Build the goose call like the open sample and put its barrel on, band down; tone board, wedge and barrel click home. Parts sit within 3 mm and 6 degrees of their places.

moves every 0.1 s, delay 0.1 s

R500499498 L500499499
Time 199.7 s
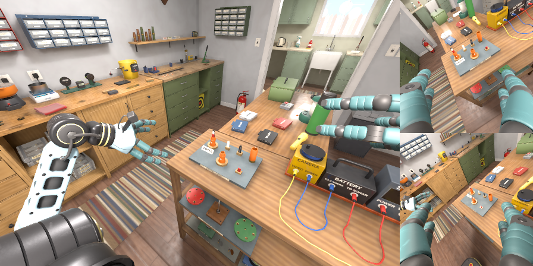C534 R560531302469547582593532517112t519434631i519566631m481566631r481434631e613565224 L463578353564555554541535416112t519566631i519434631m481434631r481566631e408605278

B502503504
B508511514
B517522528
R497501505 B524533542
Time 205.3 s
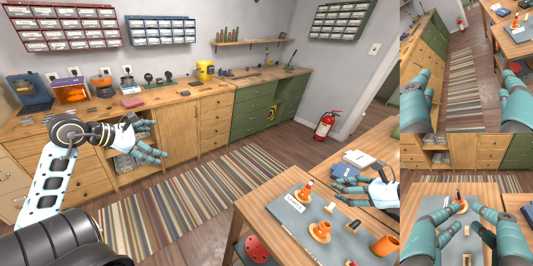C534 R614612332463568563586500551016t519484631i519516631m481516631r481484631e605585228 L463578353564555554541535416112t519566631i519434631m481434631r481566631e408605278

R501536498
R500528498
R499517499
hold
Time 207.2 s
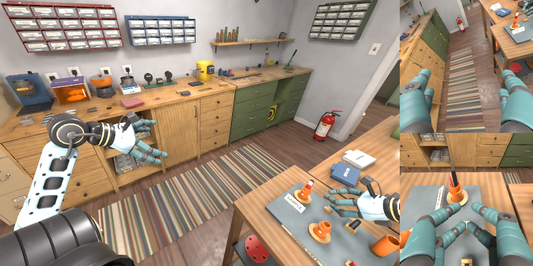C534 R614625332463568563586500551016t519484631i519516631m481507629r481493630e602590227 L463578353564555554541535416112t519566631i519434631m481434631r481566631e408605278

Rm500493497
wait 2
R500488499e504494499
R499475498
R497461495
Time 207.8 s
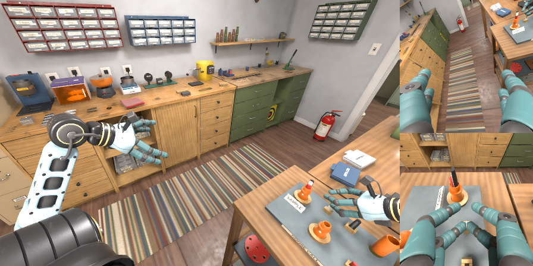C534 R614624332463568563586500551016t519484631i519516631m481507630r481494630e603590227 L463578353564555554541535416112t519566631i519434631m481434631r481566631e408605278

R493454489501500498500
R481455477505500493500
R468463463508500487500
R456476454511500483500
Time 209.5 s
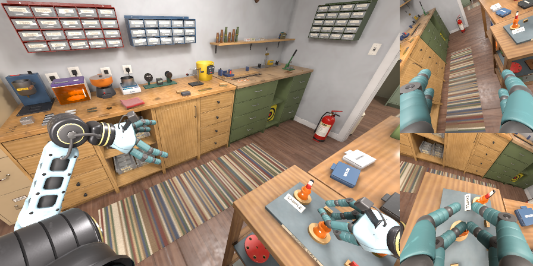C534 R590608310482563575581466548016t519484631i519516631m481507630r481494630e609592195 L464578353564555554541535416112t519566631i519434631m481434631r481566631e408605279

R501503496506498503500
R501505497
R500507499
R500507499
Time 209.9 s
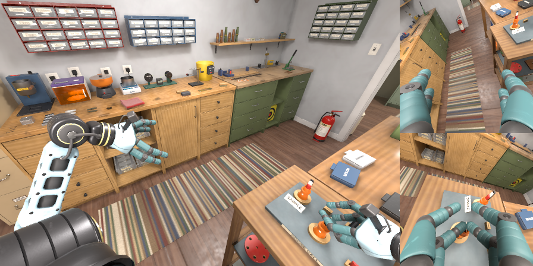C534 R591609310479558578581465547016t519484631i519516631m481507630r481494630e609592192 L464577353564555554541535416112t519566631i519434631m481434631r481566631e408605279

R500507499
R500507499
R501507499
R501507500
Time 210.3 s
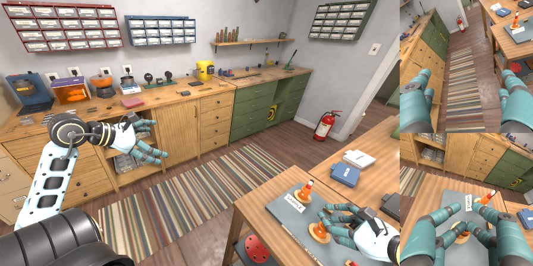C534 R591611310479558579581465547016t519484631i519516631m481507630r481494630e608593191 L464577353564555554541535416112t519566631i519434631m481434631r481566631e408605279

R501507500
R501506500
hold
R500502499
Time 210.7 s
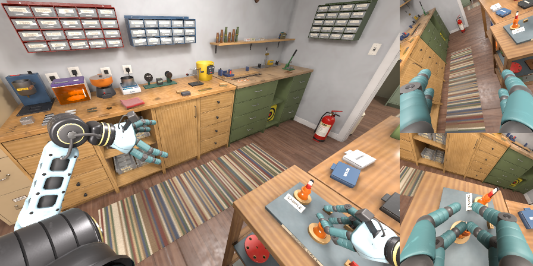C534 R591614310479558579581465547016t519484631i519516631m481507630r481494630e608594191 L464577353564555554541535416112t519566631i519434631m481434631r481566631e408605279

hold
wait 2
Rm500498499r500502499
Rm500501500r500500501
Rt500498500i500502500m500502500r500498500
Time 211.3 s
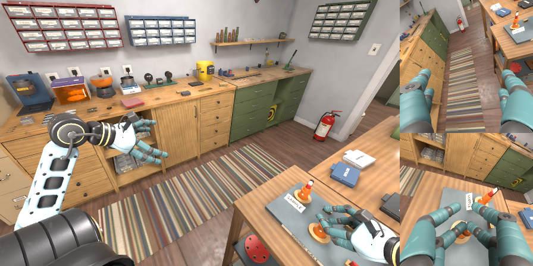C534 R591614310479558579581465547016t519484631i519516631m481507630r481494630e608594191 L464578353564555554541535416112t519566631i519434631m481434631r481566631e408605279

Rt500496500i500504500m500504500r500496500
Rt500499500i500503500m500503500
Rm500505500r500495500
Rt500501500m500507501r500493501
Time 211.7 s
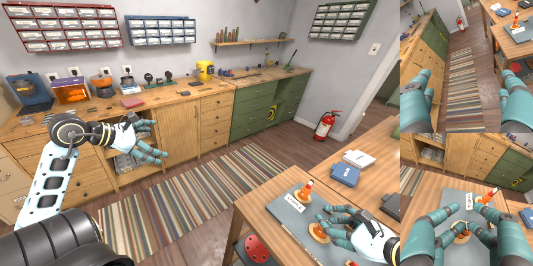C534 R591614310479558579581465547021t519481631i519519631m481510630r481491630e608594191 L464577353564555554541535416112t519566631i519434631m481434631r481566631e408605279

Rm500507501r500493501
R501496495t500499500r500494501
R503491488
R507483485
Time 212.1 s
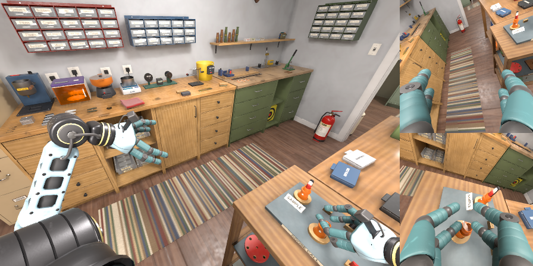C534 R591614310479558579581465547021t519482631i519519631m481517631r481484631e608594191 L464577353564555554541535416112t519566631i519434631m481434631r481566631e408605279

R512474487
R516474493500503502500m500501500
R516481499500511503500
R515490503500518505500
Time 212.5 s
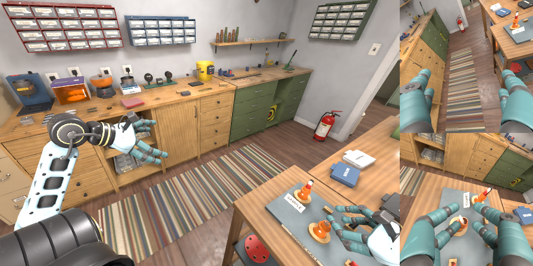C534 R595607306479558579582466547021t519481631i519519631m481518631r481482631e610590188 L464577353564555554541535416112t519566631i519434631m481434631r481566631e408605279

R514496505500522506500
R514499505501524506500
R514501505501524506500
R514502505501524506500
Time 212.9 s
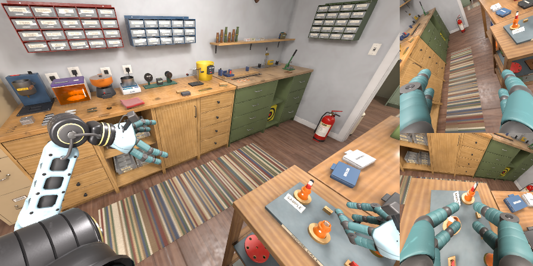C534 R600605308493558581592471528021t519481631i519519631m481518631r481482631e609591188 L464577353564555554541535416112t519566631i519434631m481434631r481566631e408605279

R515502505500524506500
R515502505500525506500
R515502505500525506500
R515502504500525506500
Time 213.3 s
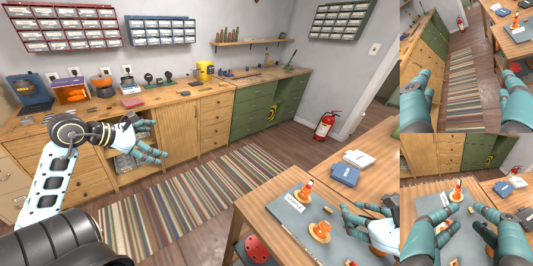C534 R605606310511558581598478502022t519481631i519519631m481518631r481482631e607596192 L464577353564555554541535416112t519566631i519434631m481434631r481566631e408605279

R515502504500525506500
R515502504500525506500
R515502504500525506500
R515502505501525505500e491508525
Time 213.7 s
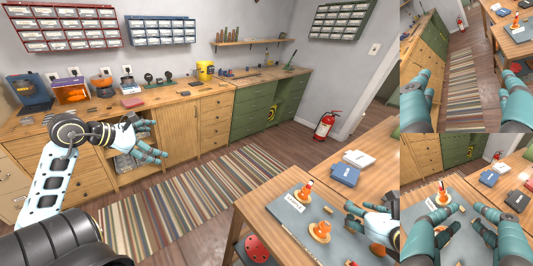C534 R611607311529559575596485474022t519481631i519519631m481518631r481482631e603601199 L464577353564555554541535416112t519566631i519434631m481434631r481566631e408605279

R516502505500525505500e491506526
R515502504500524506500
R515502504500524506500
R515502504500524506500
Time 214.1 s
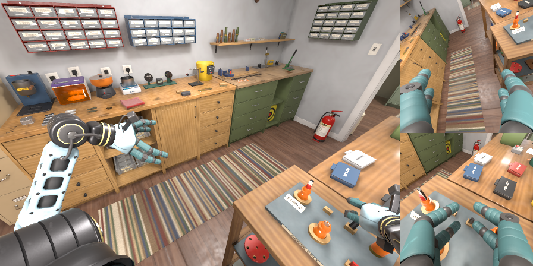C534 R617608313545562565585491449022t519481631i519519631m481518631r481482631e600603207 L464578353564555554541535416112t519566631i519434631m481434631r481566631e408605278

R515502504500525506500
R514503503500525506500
R513504502500524506500
R512510502500521505500
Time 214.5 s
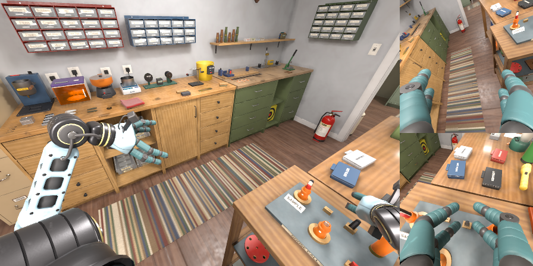C534 R622609314556566550569497427022t519481631i519519631m481518631r481482631e596604217 L464578353564555554541535416112t519566631i519434631m481434631r481566631e408605278

R511517502500516503500
R508519501500511502500e495501508
R505513500
R502506499
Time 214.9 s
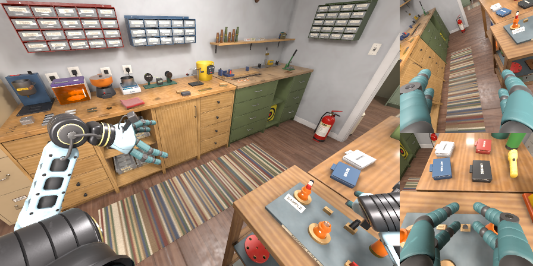C534 R626614315562568538552500415022t519481631i519519631m481518631r481482631e593604223 L464578353564555554541535416112t519566631i519434631m481434631r481566631e408605278

hold
hold
hold
R500508500
R499517502
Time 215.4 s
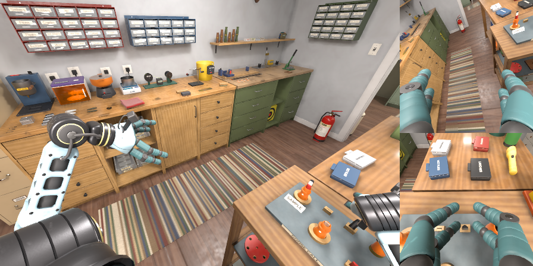C534 R626615315563569537551500414022t519481631i519519631m481518631r481482631e593604223 L464578353564555554541535416112t519566631i519434631m481434631r481566631e408605278

R499524502
R499524501
R500521499
R500515498
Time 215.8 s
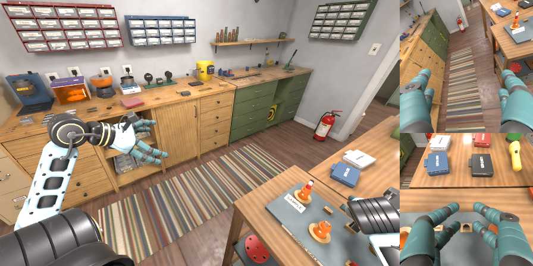C534 R626622316563569537551500414022t519481631i519519631m481518631r481482631e591606222 L464578353564555554541535416112t519566631i519434631m481434631r481566631e408605278

R500510498
hold
hold
hold
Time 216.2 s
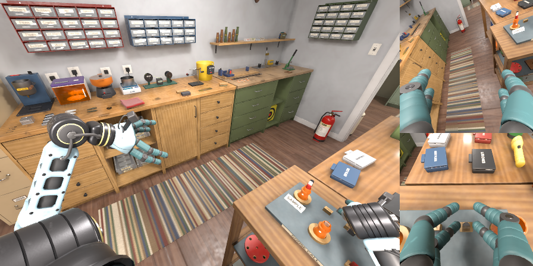C534 R626626316563569537551500414022t519481631i519519631m481518631r481482631e590607221 L464578353564555554541535416112t519566631i519434631m481434631r481566631e408605278

hold
Rm500492501r500508500
hold
Rm500492500
Rm500494499r500506500
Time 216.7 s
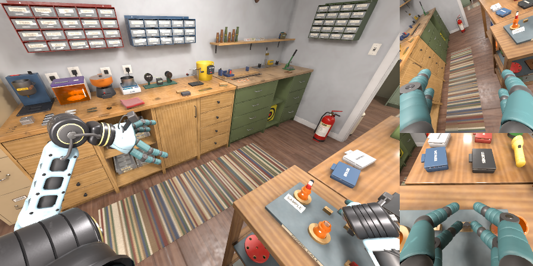C534 R626626316563569537551500414022t519481631i519519631m481514632r481487631e590607221 L464578353564555554541535416112t519566631i519434631m481434631r481566631e408605278

Rm500491498r500509499
Rm500487496r500511498
Rm500487496r500513497
Rm500485494r500515494
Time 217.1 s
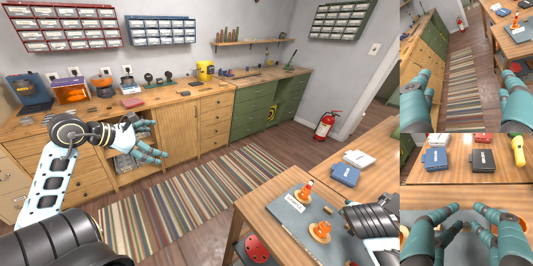C534 R626626316563569537551500414022t519481631i519519631m481512632r481487633e591607221 L464578353564555554541535416112t519566631i519434631m481434631r481566631e408605278

Rm500484493
Rr500514494
hold
hold
R500489499
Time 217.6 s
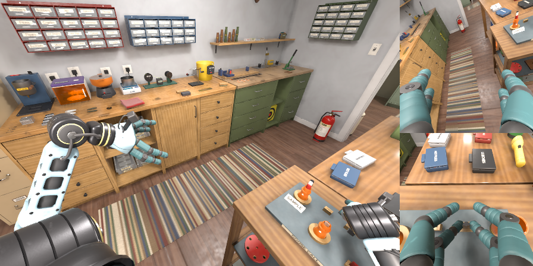C534 R626626316563569537551500414022t519481631i519519631m481512632r481487633e591607221 L464578353564555554541535416112t519566631i519434631m481434631r481566631e408605278

R500476499e506493505
R500459499e509488509
R496449497e509486513
R479450496e502490514
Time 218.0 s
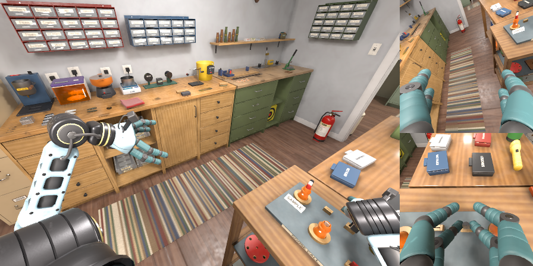C534 R626620316563569537551500414022t519481631i519519631m481512632r481487633e592605223 L464578353564555554541535416112t519566631i519434631m481434631r481566631e408605278

R460460494e495496515
R443476492e487503513
R436489492e482507511
R442502492e482509508
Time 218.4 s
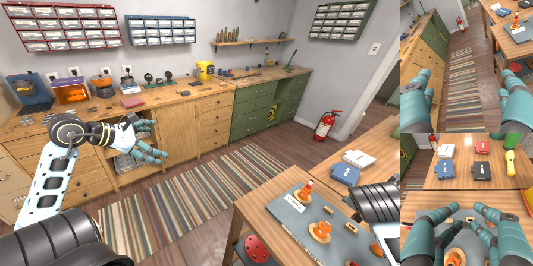C534 R616606315563568537551500414022t519481631i519519631m481512632r481487633e591603227 L463577353564555554541535416112t519566631i519434631m481434631r481566631e408605278

R455509494
R473510496
R487506497
hold
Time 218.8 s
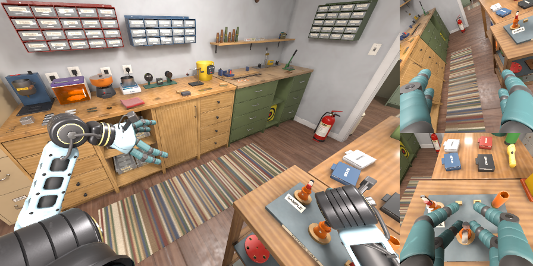C534 R600607313563568537551500414022t519481631i519519631m481512632r481487633e587606229 L464578353564555554541535416112t519566631i519434631m481434631r481566631e408605278

hold
hold
hold
hold
hold
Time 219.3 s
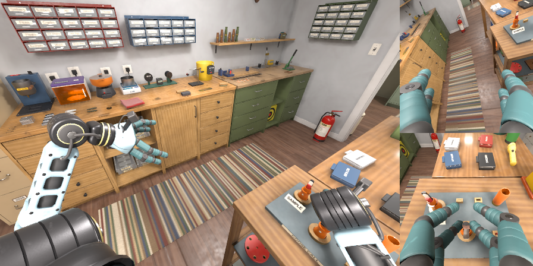C534 R599608313563569537551500414022t519481631i519519631m481512632r481487633e586607229 L464578353564555554541535416112t519566631i519434631m481434631r481566631e408605278

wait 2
R500501498
R500503498e496504498
R500505498e493506497
R500506499e490508497
R501506499e492507497
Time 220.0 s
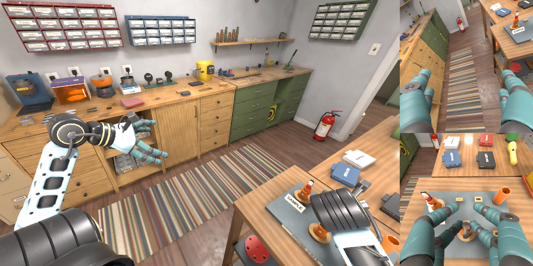C534 R599609312563569537551500414022t519481631i519519631m481512632r481487633e585608228 L464578353564555554541535416112t519566631i519434631m481434631r481566631e408605278

R500507499
R501507498
R500507498
R500507498
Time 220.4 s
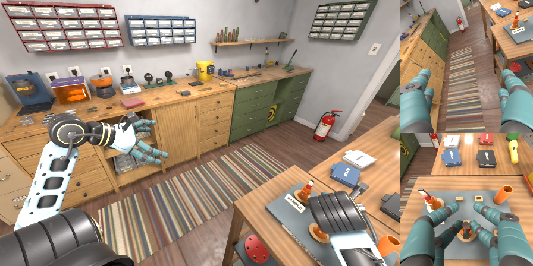C534 R599611312563569537551500414022t519481631i519519631m481512632r481487633e583610227 L464578353564555554541535416112t519566631i519434631m481434631r481566631e408605278

R500506499
R500506499
R501506499
R501505498
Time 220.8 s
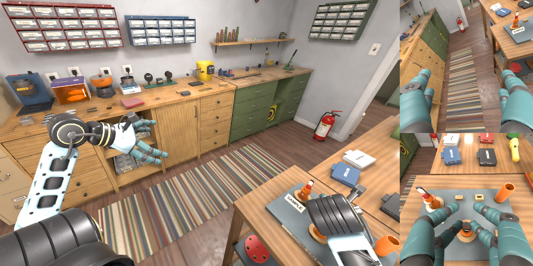C534 R599614313563569537551500414022t519481631i519519631m481512632r481487633e582610226 L464578353564555554541535416112t519566631i519434631m481434631r481566631e408605278

hold
hold
R500501499
hold
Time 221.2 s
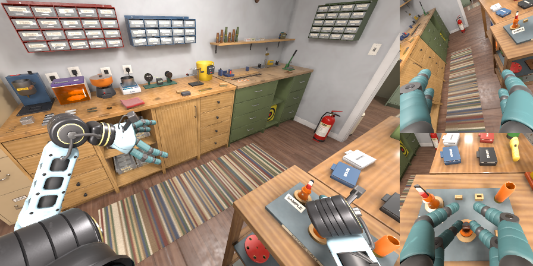C534 R599615313563569537551500414022t519481631i519519631m481512632r481487633e582611226 L464578353564555554541535416112t519566631i519434631m481434631r481566631e408605278

hold
Rm500499499r500502499
Rm500500501r500500501
Rt500498500i500502500m500502500r500498500
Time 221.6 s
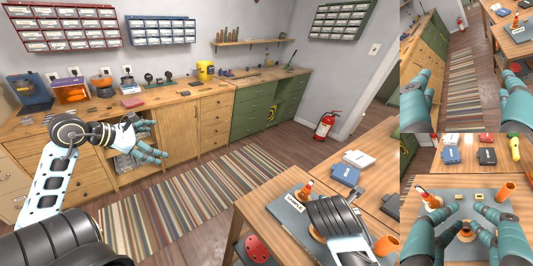C534 R599615313563569537551500414022t519481631i519519631m481513632r481487633e582611226 L464578353564555554541535416112t519566631i519434631m481434631r481566631e408605279

R500499499t500499500i500501500m500502500r500498500
R500489499t500501500i500499500
R501477497i500499500
R503474491m500505499r500495499
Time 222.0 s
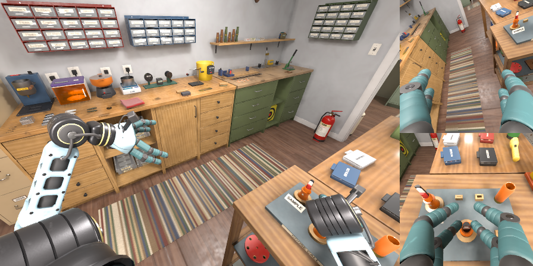C534 R599613313563569537551500414022t519481631i519519631m481515633r481485633e582611226 L464578353564555554541535416112t519566631i519434631m481434631r481566631e408605278

R506478485r500495498
R506491485m500504499r500496498
R505502489m500501499r500499499
R503508494e504502492
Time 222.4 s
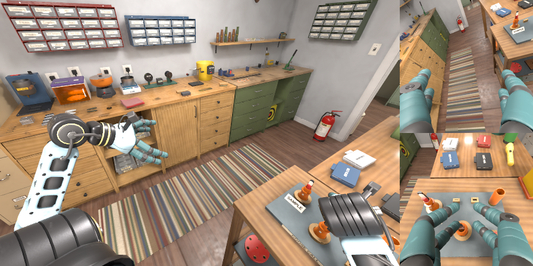C534 R600607309563569537551500414021t519482631i519519631m481519632r481481632e583610226 L464578353564555554541535416112t519566631i519434631m481434631r481566631e408605278

R502509498
R502511500r500501500
R503513501
hold
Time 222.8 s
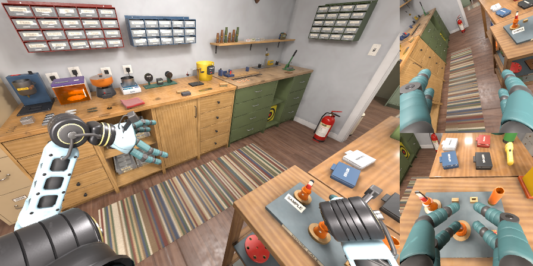C534 R601609309563568538551501414021t519482631i519519631m481519631r481483630e585610225 L464578354564555554541535416112t519566631i519434631m481434631r481566631e409605279

R503512500r500498501
Rr500497502
hold
Rr500496503
hold
R502507498r500495503
R502500497r500495504
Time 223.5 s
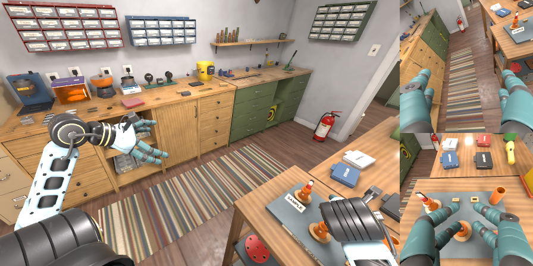C534 R601609309562568538551502414021t519482631i519519631m481519631r481483629e585610225 L464578354564555554541535416112t519566631i519434631m481434631r481566631e409605279

R503493492
R506486485497500501500r500496503
R512486473497500502500
R518493459497500505500r500502499e513502474
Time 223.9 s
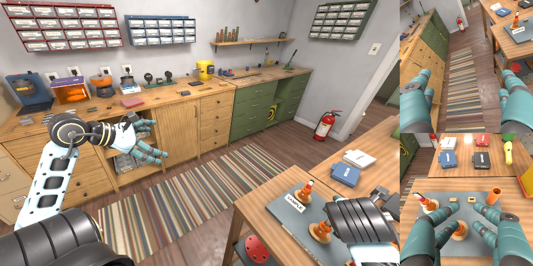C534 R602606306562569537551500414021t519482631i519519631m481519631r481478633e585610224 L464578353564555553541535415112t519566631i519434631m481434631r481566631e408605278

R521509454497500505500r500503498e512506461
R520526459497500505500e507509455
R514539471e500511458
R508546484e495510465
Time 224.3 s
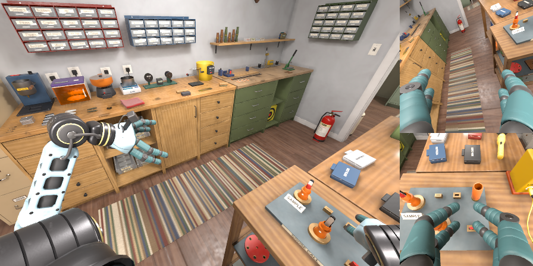C534 R608610293558574535551501414021t519482631i519519631m481519631r481481632e588612214 L464577353564555554541535416112t519566631i519434631m481434631r481566631e408605279

R503540493
R500525497
R500511498
hold
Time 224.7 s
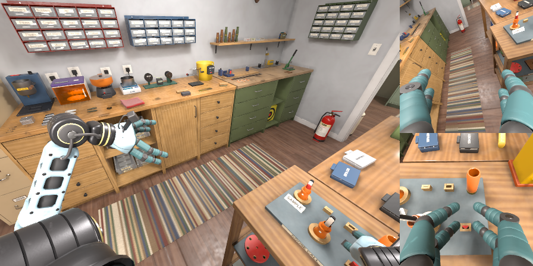C534 R609622290557575534551500414021t519482631i519519631m481519631r481481631e587615204 L464578353564555554541535416112t519566631i519434631m481434631r481566631e408605279

hold
hold
R500512500
R499524501
R499529501
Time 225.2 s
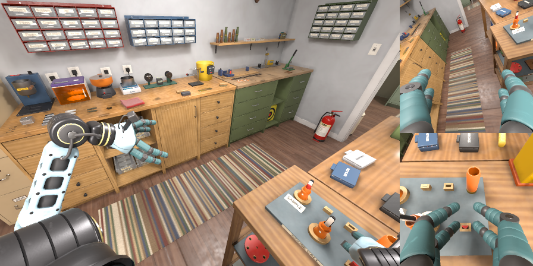C534 R609623291557574534551500414021t519482631i519519631m481519631r481481631e586615203 L464578353564555554541535416112t519566631i519434631m481434631r481566631e408605279

R500524500
R500515499
hold
hold
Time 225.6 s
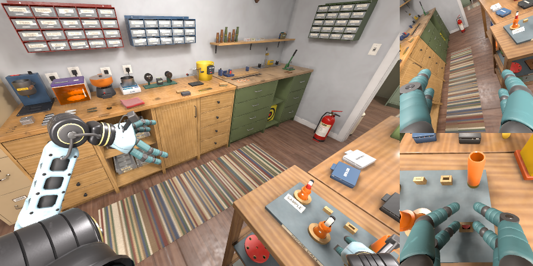C534 R609631291557575534551500414021t519482631i519519631m481519631r481481631e584617201 L464578353564555554541535416112t519566631i519434631m481434631r481566631e408605279

hold
R500500499
hold
Rm500491500r500509500
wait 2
